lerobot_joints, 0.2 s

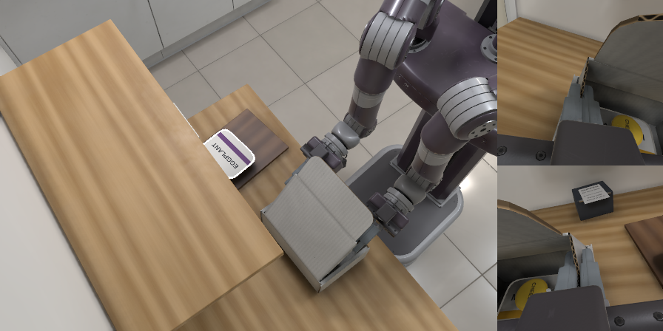R joints -19 25 71 88 21 -77 3, 501 -117 141, 96 -3 -28, -4 -100 -3, 7. L joints -25 33 57 96 25 -80 5, 501 88 147, 96 2 -27, 3 -100 4, 3. Torso joints 780. Base. Camera 841 193 1194, -25 -36 -90, -75 66 -5
{"right_j1.pos": -19.2, "right_j2.pos": 25.0, "right_j3.pos": 70.9, "right_j4.pos": 87.6, "right_j5.pos": 20.9, "right_j6.pos": -77.0, "right_j7.pos": 3.0, "right_grip.pos": 8, "left_j1.pos": -25.0, "left_j2.pos": 32.8, "left_j3.pos": 57.3, "left_j4.pos": 96.4, "left_j5.pos": 25.4, "left_j6.pos": -80.0, "left_j7.pos": 5.3, "left_grip.pos": 3, "t1.pos": 780.0, "forward.pos": 0.0, "left.pos": 0.0, "turn_left.pos": 0.0}

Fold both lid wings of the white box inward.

{"right_j1.pos": -19.0, "right_j2.pos": 25.1, "right_j3.pos": 70.9, "right_j4.pos": 87.6, "right_j5.pos": 20.5, "right_j6.pos": -76.7, "right_j7.pos": 3.5, "right_grip.pos": 7, "left_j1.pos": -25.2, "left_j2.pos": 33.0, "left_j3.pos": 56.9, "left_j4.pos": 96.1, "left_j5.pos": 26.1, "left_j6.pos": -79.5, "left_j7.pos": 5.2, "left_grip.pos": 27, "t1.pos": 779.8, "forward.pos": 0.0, "left.pos": 0.0, "turn_left.pos": 0.0}
